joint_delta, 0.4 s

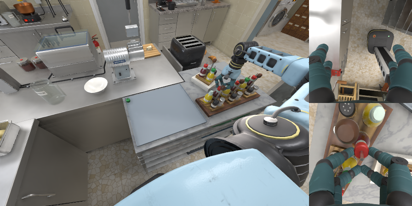R joints 58 95 -71 74 -84 79 141, 349 -644 135, 0 0 -100, 95 31 0, 20, tips 19 -16 131, 19 20 131, -19 6 127, -19 -5 127. L joints 10 120 7 116 -55 92 -64, 357 359 357, 0 0 -100, 0 -100 0, 112, tips 19 66 131, 19 -66 131, -19 -66 131, -19 66 131. Torso joints 799. Base. Head -30 52. Camera 117 -38 612, 53 -31 -79, -50 -87 0

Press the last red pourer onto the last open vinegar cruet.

R493494492494503485498483t500541469i500444441m500458453r500541453 L499500501500500500500500 E500500
